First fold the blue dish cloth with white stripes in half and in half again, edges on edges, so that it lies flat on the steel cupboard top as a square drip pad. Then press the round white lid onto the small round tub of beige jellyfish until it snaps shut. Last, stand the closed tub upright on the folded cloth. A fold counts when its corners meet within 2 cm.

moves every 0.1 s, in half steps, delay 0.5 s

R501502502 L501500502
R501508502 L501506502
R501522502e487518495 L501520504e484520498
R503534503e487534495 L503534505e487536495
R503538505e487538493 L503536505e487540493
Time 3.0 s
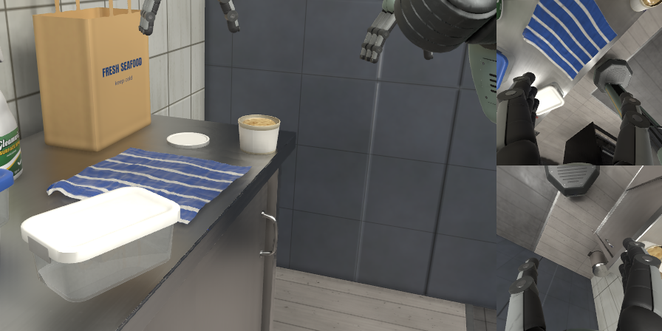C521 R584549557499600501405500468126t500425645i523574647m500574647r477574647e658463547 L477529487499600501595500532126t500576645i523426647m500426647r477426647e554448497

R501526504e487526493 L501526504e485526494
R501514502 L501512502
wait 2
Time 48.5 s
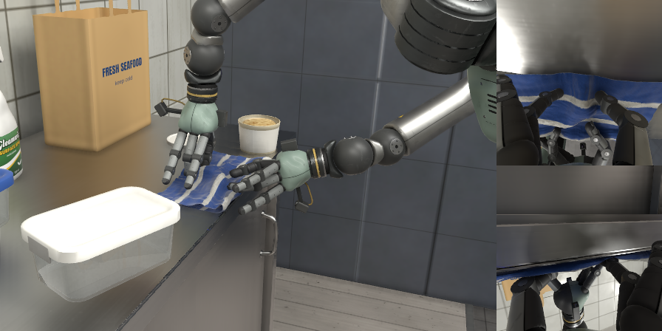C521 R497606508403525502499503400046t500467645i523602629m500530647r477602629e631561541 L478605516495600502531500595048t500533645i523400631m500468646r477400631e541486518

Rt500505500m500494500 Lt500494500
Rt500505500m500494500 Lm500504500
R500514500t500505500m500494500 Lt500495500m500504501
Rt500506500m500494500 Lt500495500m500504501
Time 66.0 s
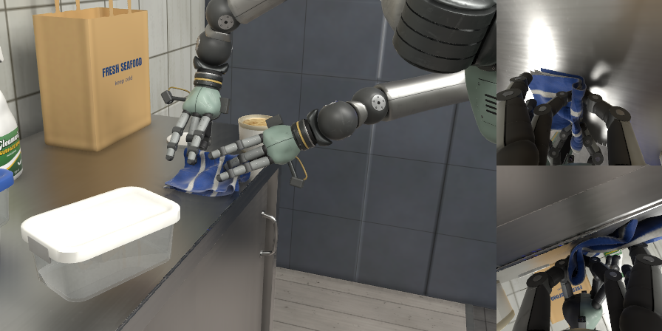C521 R495603518412547512471470409000t500488645i523577645m500506647r477577645e630559542 L476602526486594469528534590000t500510644i523423645m500492646r477423645e550495524

R503470505506492499500 L501470502507500498500
R502454507508490500500 L503454505511500498500
R504440509513486499500 L504440507513500497500
R505430512517482498500e491446518 L504430509516502494500
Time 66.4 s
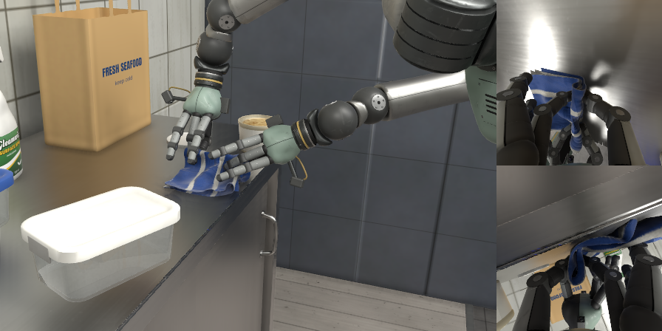C521 R494602518412547512471470409000t500488645i523577645m500506647r477577645e630559542 L476602526486594469528534590000t500510644i523423645m500492646r477423645e551495524

R506426518521480499500e495438521 L505426514520502493500
R508426527523480499500e499438520 L509428523525500492500
R510430535523478499500e502438519 L511430531527500492500
R512436542525476500500e507436520 L511436538527500490500
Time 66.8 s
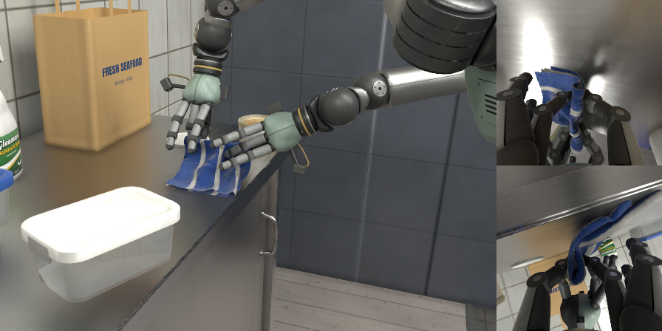C521 R495592519412546509478477405000t500488645i523577645m500506647r477577645e631553545 L476592526487596476528527592000t500510644i523423645m500492646r477423645e552487521

R514450543527478500500e505448514 L513450538527500490500
R513466540525482500500e506460510 L512468536527500490500
R510482533521488499500e501468504 L509484531525500492500
R508492527516492500500 L506492524520502495500
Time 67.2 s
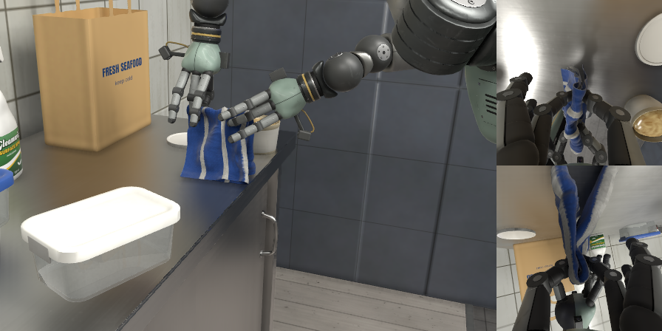C521 R496576524411546503494494400000t500488645i523577645m500506647r477577645e633539552 L477576531492600494530508595000t500510644i523423645m500492646r477423645e552473513

R506498518510494500500 L506498516511502497500
L506500510504500499500
R503500505
hold
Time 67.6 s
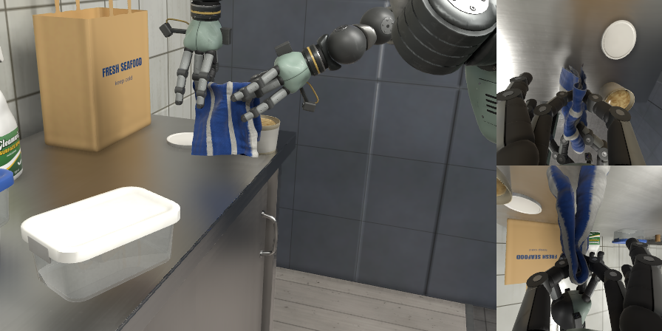C521 R499567532411546499508513401000t500488645i523577645m500506647r477577645e637530556 L480567539499599514530487594000t500511644i523423645m500492646r477423645e548465506

hold
hold
hold
hold
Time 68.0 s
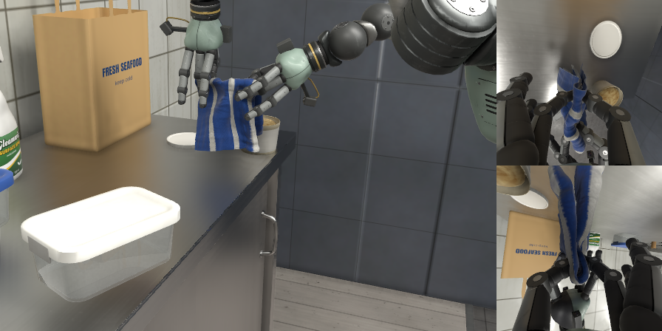C521 R499567534411546499510517402000t500488645i523577645m500506647r477577645e638528557 L480567541501598519531481593000t500511644i523423645m500493646r477423645e547465505

hold
hold
hold
hold
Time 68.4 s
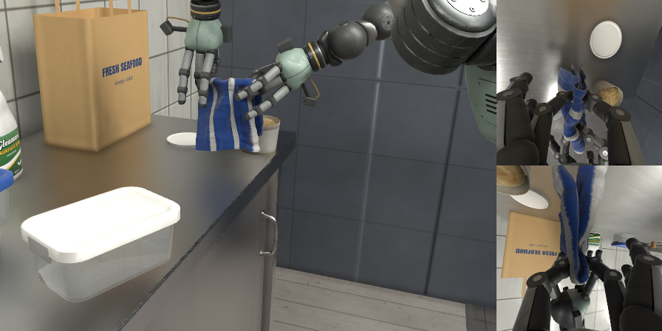C521 R499567533411546499510517402000t500488645i523577645m500506647r477577645e638528557 L480567541501598519530481593000t500511644i523423645m500493646r477423645e547465505

hold
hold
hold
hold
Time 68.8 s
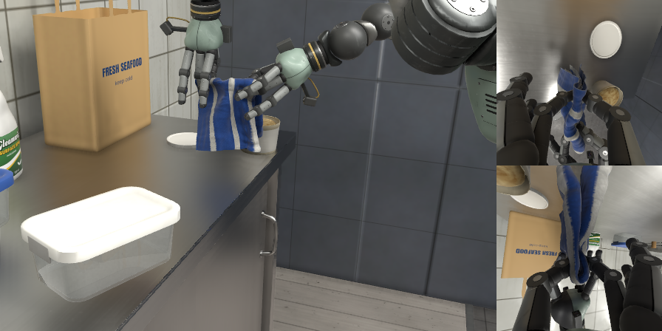C521 R499567533411546499510517402000t500488645i523577645m500506647r477577645e638528557 L480567541501598519530481593000t500511644i523423645m500493646r477423645e547465505

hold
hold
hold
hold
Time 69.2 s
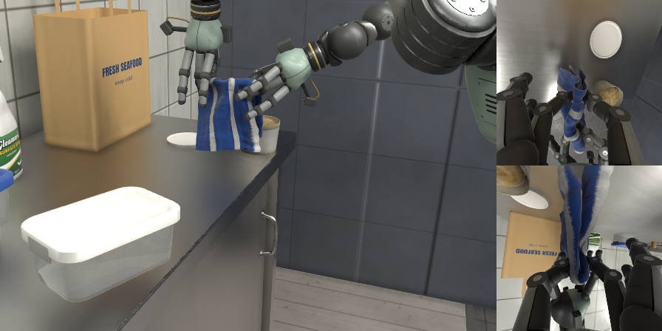C521 R499567533411546499510517402000t500488645i523577645m500506647r477577645e638528557 L480567541501598519530481593000t500511644i523423645m500493646r477423645e547465505

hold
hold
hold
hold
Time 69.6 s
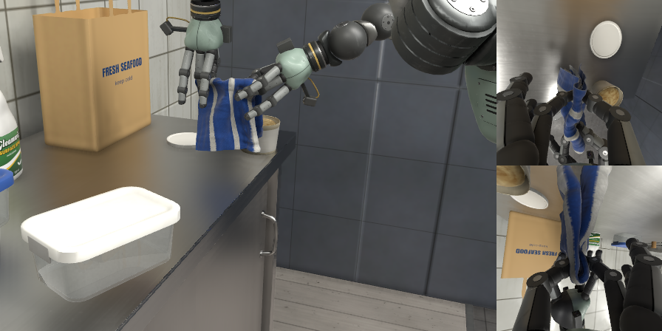C521 R499567533411546499510517402000t500488645i523577645m500506647r477577645e638528557 L480567541501598519530481593000t500511644i523423645m500493646r477423645e547465505

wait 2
R500508510509500504500 L498506510509500498500
R496514517517500506500 L494512515517500496500
R495520521517500506500 L493520521520500493500
R496524524517500506500 L492524523520500495500e445510482
R494532515515502508500 L490530514515500496500
R492532500509504506500 L490532500509500498500
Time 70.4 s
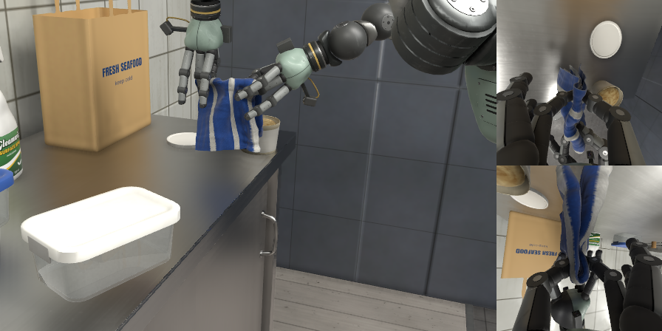C521 R499567534411545499510518402000t500488645i523577645m500506647r477577645e638529557 L480567541501598520531481593000t500511644i523423645m500493646r477423645e546465505

R489532477504504507500 L489532479504500499500
R488530458502502507500 L488530458
R485530445496502507500 L485530445496500501500
R484532440492504508500 L482530440491500504500
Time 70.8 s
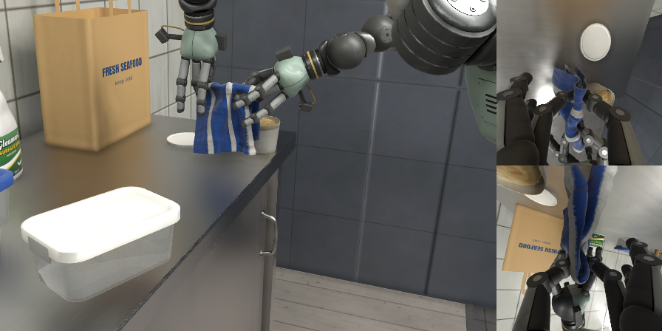C521 R497571538409541505509532406000t500488645i523577645m500506647r477577645e637531556 L478571545505594534529466589000t500511644i523423645m500493646r477423645e538466502

R482538438486506509500e460538461 L483536442485500504500
R484542440482506508500e461544458 L485542445480500505500
R484546447480506505500 L486544449478500507500
R487550452476508505500 L487546454475500508500
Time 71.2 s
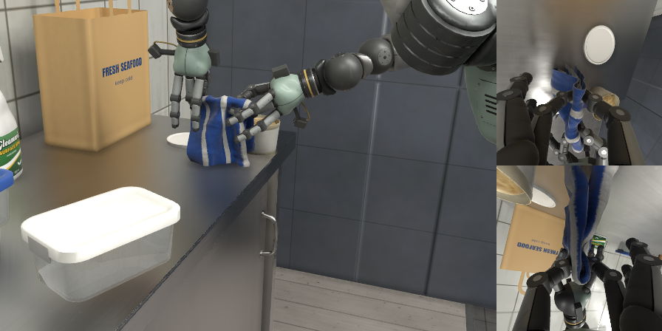C521 R494578532407536508505535406000t500488645i523577645m500506647r477577645e633538553 L475577538506593537529463588000t500511644i523423645m500493646r477423645e533469502

R488546456474508504500 L488546458478500507500
R489544460477508503500 L491544463480498505500e486536517
R492538467477508503500 L492538467486498505500e478530507
R493530471479508503500 L492530473
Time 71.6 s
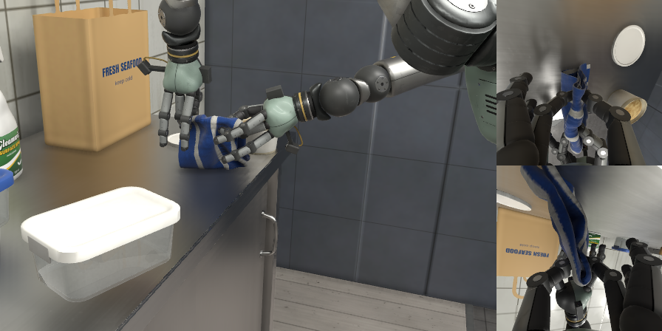C521 R490586518405532508499524403000t500488645i523577645m500506647r477577645e627548545 L471586525502597525530475592000t500511644i523422645m500493646r477422645e532474506

R496520481485506501500 L496520481
R499510487492502500500 L498510491
L500504498
hold
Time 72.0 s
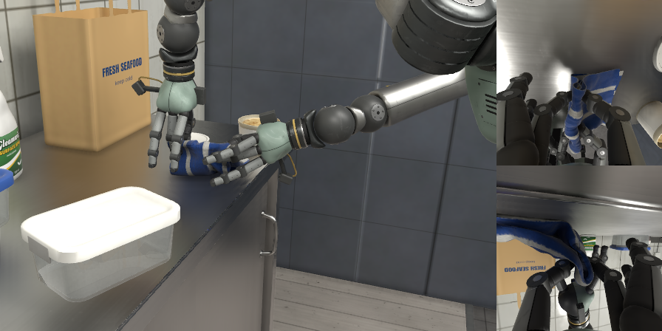C521 R487596508405531509493506400000t500488645i523577645m500506647r477577645e624558537 L468596515498599510530491595000t500510644i523422645m500492646r477423645e532480510

hold
R501502502
Rt500516493i500501500m500476486r500501500 L502502500t500485493m500521488
R500500500500498500500t500507496i500507497m500487492r500507497 Lt500501500i500493497m500505497r500493497
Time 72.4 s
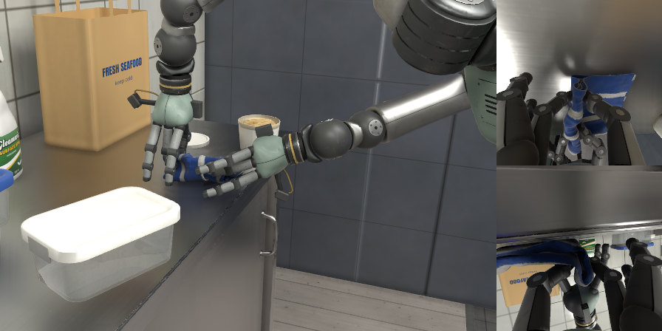C521 R486600503405531509490496401000t500488645i523577645m500506647r477577645e623562534 L467600511497600509530492595000t500510644i523422645m500492646r477423645e530482510

R500500498500496500500t500491500i500514492m500510499r500518490 L500500498t500532505i500483491m500470505r500483491
R500500498500492500500t500479500i500520487m500525500r500518489 L499500496t500553501i500481489m500445501r500481489
R501502496500490500500t500477501i500518487m500529501r500517488 L498500491t500549499i500485490m500446499r500485490
R499502494500488500500t500484500i500512491m500520500r500511492 L498502489t500535496i500491493m500467496r500491493
R498500489498484500500t500492500i500506495 L497504485i500494495r500494495
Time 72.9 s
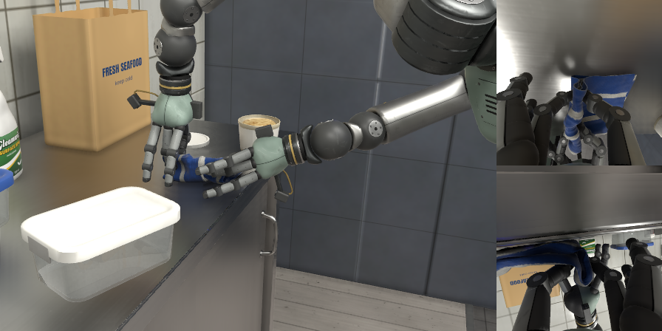C521 R486600504405531508490496401000t500488645i523578645m500506647r477578645e623561534 L467600511497600509530492595000t500510644i523422645m500492646r477422645e530482510

R501498486498484500500t500497500m500502500 L495502480
R506498485500484502500 L493500478
R511498482500486502500 L493498478t500501499
R516496483500490500500 L495494478
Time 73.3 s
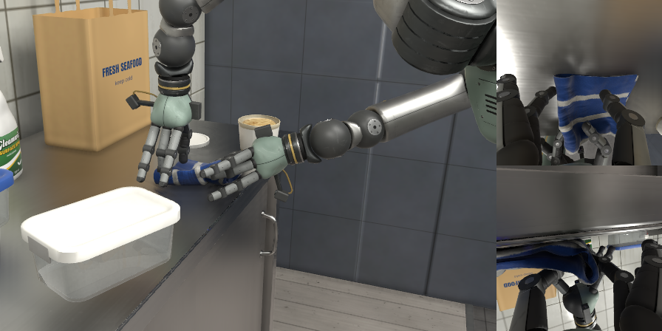C521 R486600502405531502496496400041t500470645i523599632m500529647r477598632e623561534 L466599509497600509530492595095t500555648i523402633m500443649r477402633e529482510

R517496488 L496482483500502500500
R518496494 L498468489500504500500
R524494495500502500500e501494504 L503448505502512500500
R532492497500504500500 L507432520506522501500
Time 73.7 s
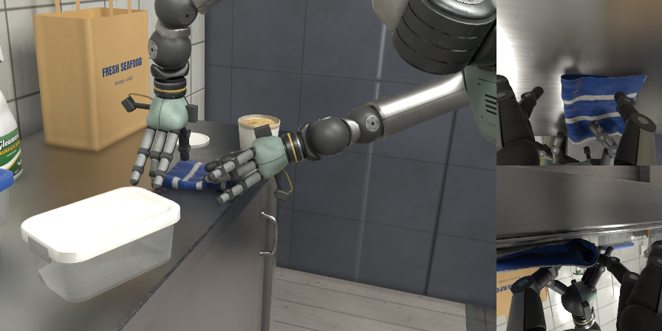C521 R486600498405531491508496400050t500466645i523603629m500533647r477603629e624560536 L464600504497600509530492595114t500567645i523398630m500435647r477398630e527482509

R541490500500506500500 L515430532508528500500e511464480
R551488502500508500500 L523438543506532501500e514468483
R556484505498508500500 L532458553507534504500
R560484508498508500500 L541478561507534504500
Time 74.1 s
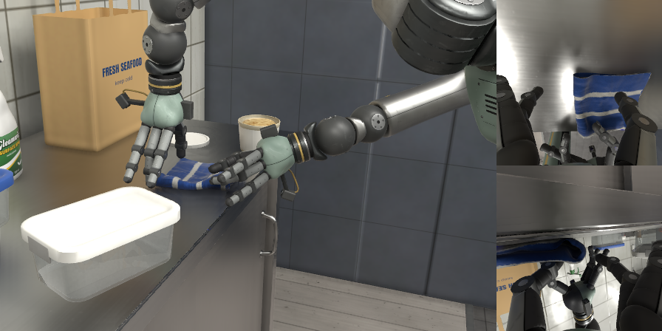C521 R490599495406531489511496401050t500466645i523603629m500533647r477603629e626559539 L463594500497599510533492594114t500567645i523398630m500435647r477398630e528478507

R559486512499510496500 L548494565507534506500
R559490512498510493500 L552504566507534506500
R559490512498510491500e524494518 L554506567506532508500
R559492512497510487500e524492518 L554506567508532508500
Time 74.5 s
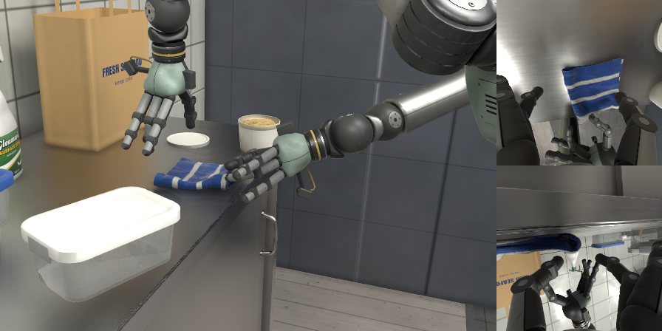C521 R499596495405532493506496400050t500466645i523603629m500533647r477603629e633559544 L467580507498599515553488584114t500567645i523398630m500435647r477398630e536471505

R558496514496510485500e520498511 L554506567508534508500
R558498514496510483500 L556508567506534508500
R554500513496510483500 L554508567506532508500
R554500513494512482500 L553506569508532510500e533508510
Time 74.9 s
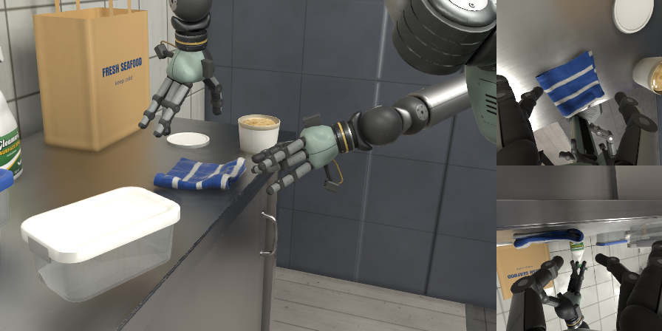C521 R512593497406535500498494400050t500466645i523603629m500533647r477603629e641558550 L477579521499598521573487567114t500567645i523398630m500435647r477398630e546471510

R554500513496512483500 L552506566508530510500
R552498513496512483500e498528483 L552504564508530510500
R546498513497510485500e489526479 L552506564506532510500e527506507
R540500512497510487500e481524477 L550508564506530510500e517494496
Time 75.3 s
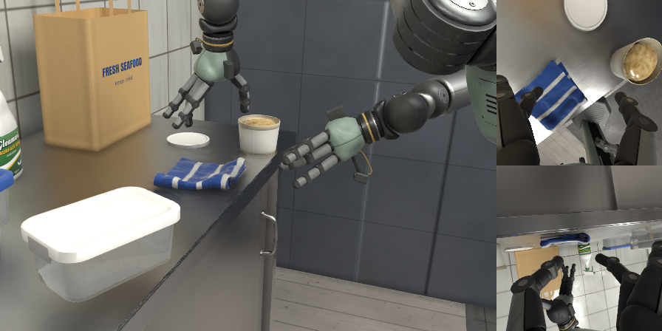C521 R525592500411546506490493401050t500466645i523603629m500533647r477603629e648559553 L489580536498597526588489546114t500567645i523398630m500435647r477398630e557474515

R529502509498508489500e477520478 L539506551506522508500e502486490
R519502507499504494500 L526504535505516505500e493482488
R509502504499502496500 L512502517e487490493
L504502507500502502500e488496497
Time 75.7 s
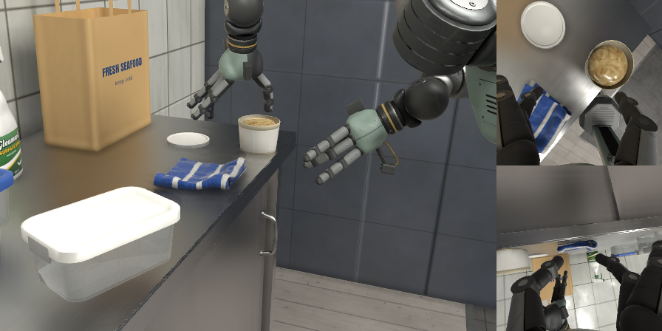C521 R536591503418557512480491402050t500466645i523603629m500533647r477603629e651564552 L500581550498595532597495523114t500567645i523398630m500435647r477398630e567475517

Le490498500
hold
L500500502
L484500506
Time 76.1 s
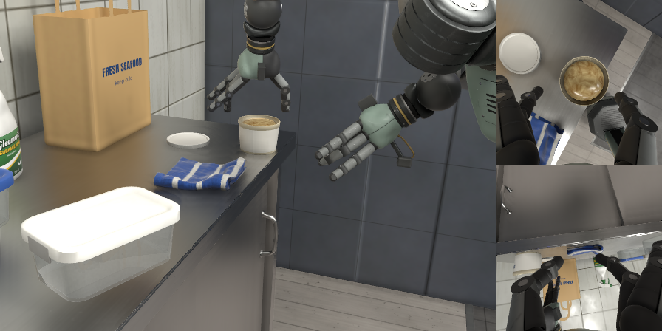C521 R542592504423562515476492403050t500466645i523603629m500533647r477603629e650567549 L508582559498593535600499507114t500567645i523398630m500435647r477398630e569472515

L462498513
L438496520
L420496526
L409498529
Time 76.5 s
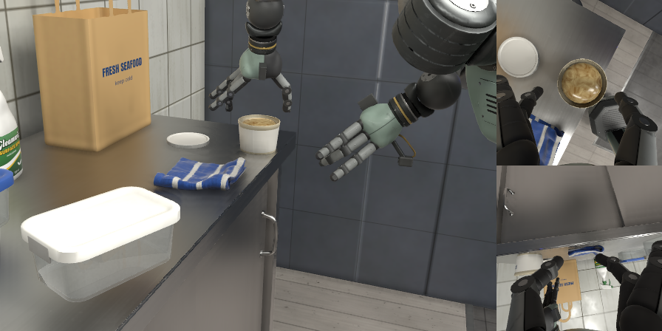C521 R542591504423562515475492403050t500466645i523603629m500533647r477603629e650567549 L508582560497594535600500507114t500567645i523398630m500435647r477398630e569472515

L407502529e417552513
L411520528e420570517
L419542528
L430560524e418572501
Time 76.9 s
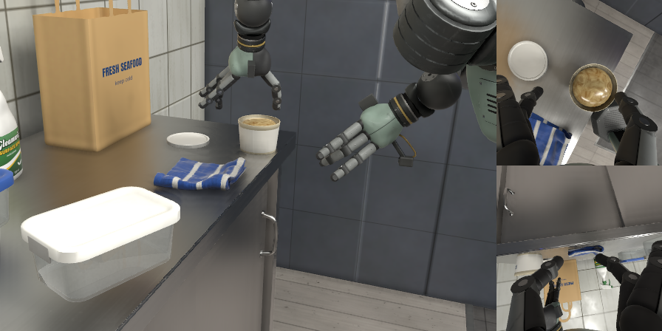C521 R542592504423562515475492403050t500466645i523603629m500533647r477603629e650567549 L497580562498594535600500507114t500567645i523398630m500435647r477398630e557475516

L442568519e430580501
L459560515
L476540513
L490520508
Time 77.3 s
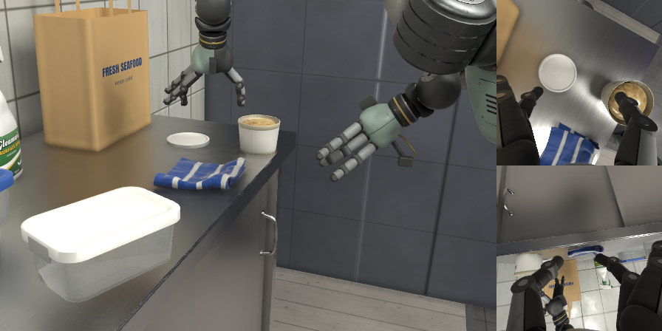C521 R542591504423562515475492403050t500466645i523603629m500533647r477603629e650567549 L477583568498594535600500507114t500567645i523398630m500435647r477398630e540487518

hold
hold
L501502502
L502502500500498500500t500498500m500501500
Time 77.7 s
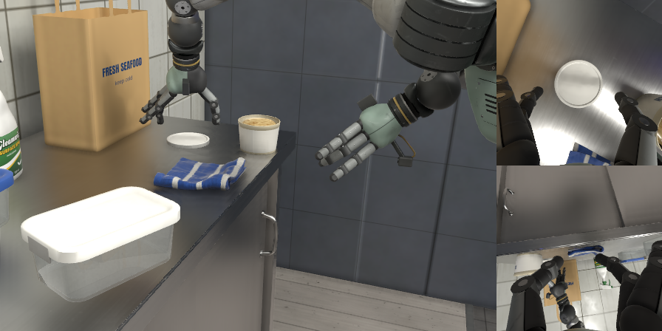C521 R542592504423562515475492403050t500466645i523603629m500533647r477603629e650567549 L465596572498594535600499507114t500567645i523398630m500435647r477398630e529500518

L501500494497494497500t500494500m500504500
L503498488493488496500t500491500m500508500
L504496476491478494500t500489500m500510500
L504492468488472491500m500511500
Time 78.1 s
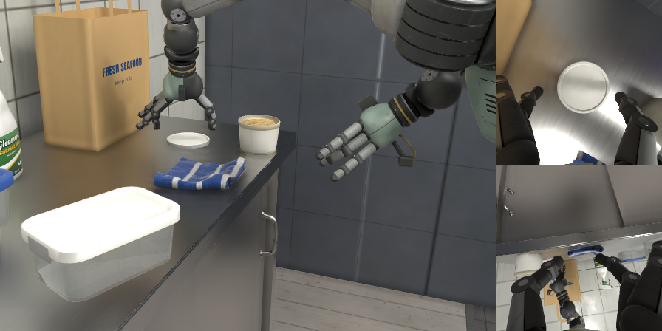C521 R542591504423562515475492403050t500466645i523603629m500533647r477603629e650567549 L465597572498594535600500507114t500567645i523398630m500435647r477398630e529501518

L503492464486470490500t500494500m500511500
L501494463486468490500t500495500m500511500
L501494461486466490500t500494500m500511500
L501496461486468490500t500492500m500511500
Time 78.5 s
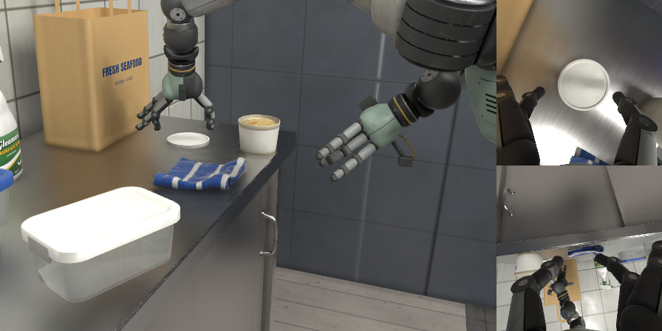C521 R542592504423562515475492403050t500466645i523603629m500533647r477603629e650567549 L465597570498595532599498514102t500560645i523398630m500441647r477398630e530499518

L501496463486468490500t500491500m500511500
L499498461486466488500t500491500m500510500
L499500463486468488500t500492500m500505500
L497502460486468488500t500492500m500504500e463494475
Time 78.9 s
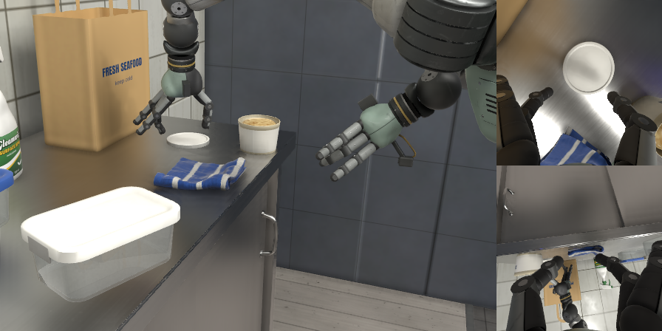C521 R542592504423562515475492403050t500466645i523603629m500533647r477603629e650567549 L465595561498597522592493538082t500553645i523398630m500454647r477398630e530495517

L497502462488470489500t500491500
L495504462488468489500t500499500m500504499
L497504462486468488500t500494499i500501501m500511497r500501501e462516480
L495504462486468488500t500498500i500500499m500500499r500500499
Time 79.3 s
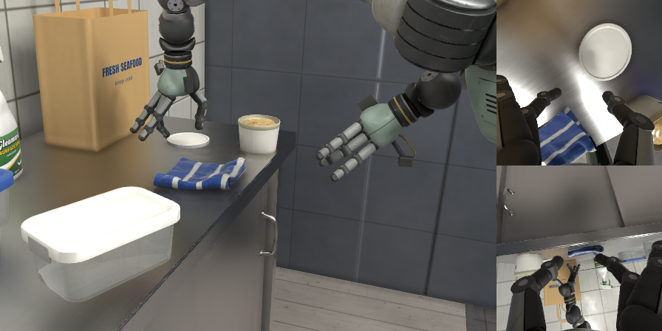C521 R542592504423562515475492403050t500466645i523603629m500533647r477603629e650567549 L464594551502599513579491561060t500544645i523398630m500467647r477398630e527493514

L495506462486470488500t500495500m500497501
L495508462486470488500i500498498r500498498
L495506460484468490500i500498498r500498498
L495506462484470490500
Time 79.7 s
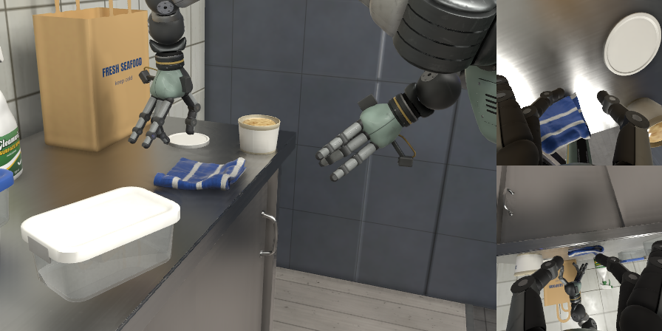C521 R542591504423562515475492403050t500466645i523603629m500533647r477603629e650567549 L463595542509599505561491579050t500538645i523398630m500471646r477398630e521493510

L496504472487478493500i500496496r500496496
L498504483493484496500i500497498r500496496
L502502492
L502502499498498500500i500497497
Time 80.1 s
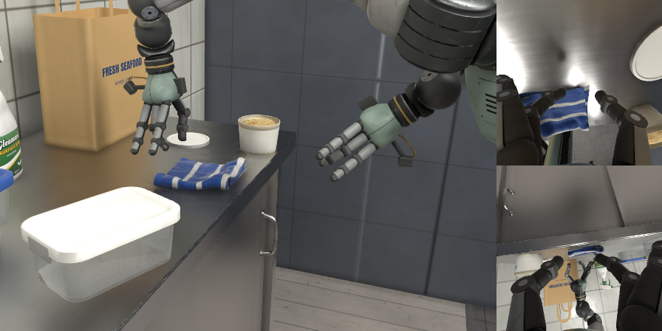C521 R542592504423562515475492403050t500466645i523603629m500533647r477603629e650567549 L462596533518598498539495592046t500533645i523400632m500470647r477400632e514494505

Li500498498
hold
L504500499
L510500486500500502500
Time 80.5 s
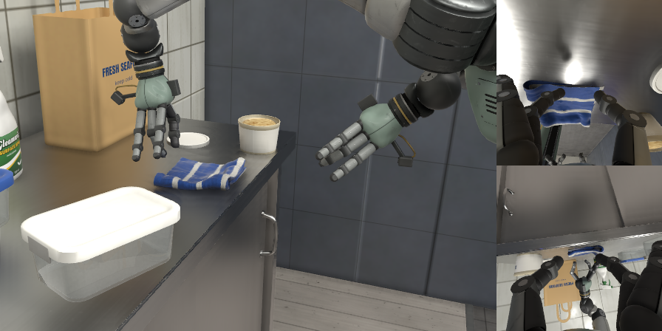C521 R542592504423562515475492403050t500466645i523603629m500533647r477603629e650567549 L461596527523597493524501597045t500533645i523400631m500470647r477401632e510494501

L515498471501498504500
L525496448502498509500
L532494428503498511500
L532496421503498511500
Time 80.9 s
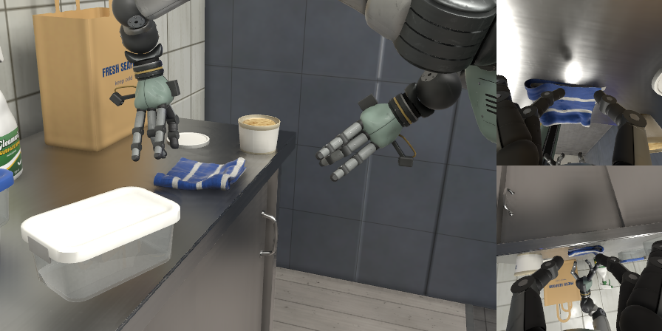C521 R542592504423562515475492403050t500466645i523603629m500533647r477603629e650567549 L461597527523597493524501597045t500533645i523398629m500470647r477401632e510494501

L529504425502498511500e532486514
L519520447500498508500
L511532474
L502534490
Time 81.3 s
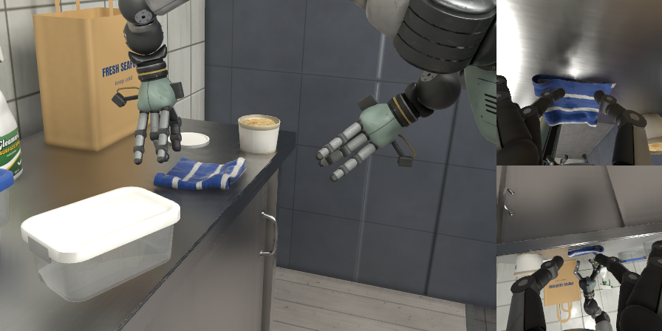C521 R542592504423562515475492403050t500466645i523603629m500533647r477603629e650567549 L464596517519598494523501597045t500533645i523397629m500470647r477401632e520488507

L501528496
L502514500
hold
hold
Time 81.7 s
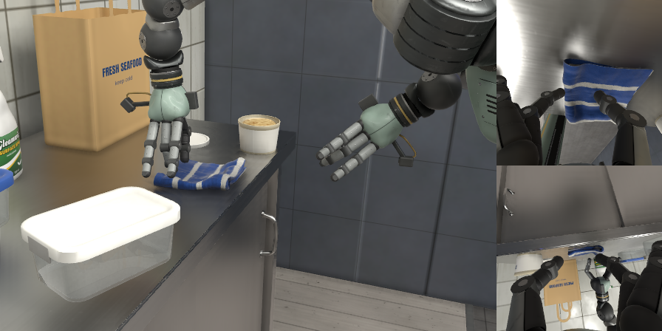C521 R542591504423562515475492403050t500466645i523603629m500533647r477603629e650567549 L469598503512599497521501598045t500533645i523397629m500470647r477401632e526487511

hold
L500502500t500498500m500502500r500496497
L499502498t500495500m500505500
R501502502 L499502496t500495500m500505500
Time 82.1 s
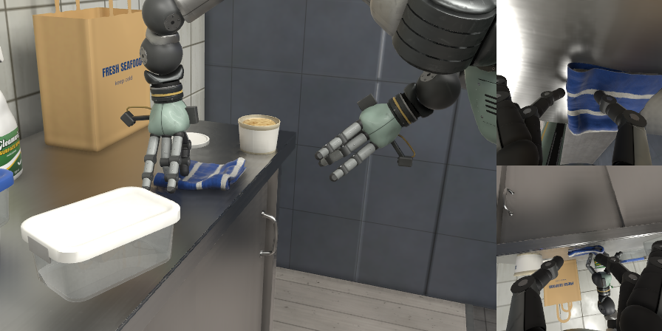C521 R542592504423562515475492403050t500466645i523603629m500533647r477603629e650567549 L469603502512599496521501598045t500533645i523397629m500470647r477401632e525490511

L501500494t500495500m500505500
L501500494t500495500m500505500
L501500496t500495500m500505500
L501500496t500495500m500505500
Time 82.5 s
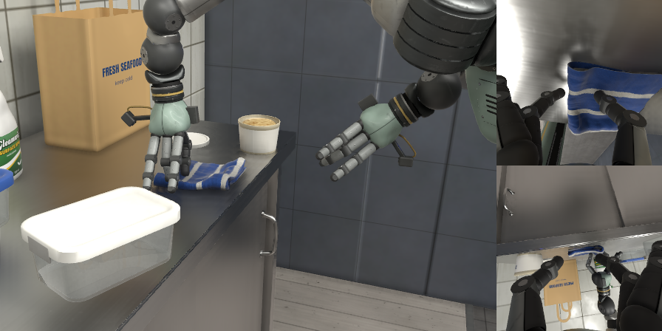C521 R542592504423562515475492403050t500466645i523603629m500533647r477603629e650567549 L469603502512599496521501598044t500532645i523397629m500471647r477399631e525490511

L501502496t500495500m500505500
L501502496t500495500m500505500
L499500496t500495500m500505500
L499500496t500495500m500506500
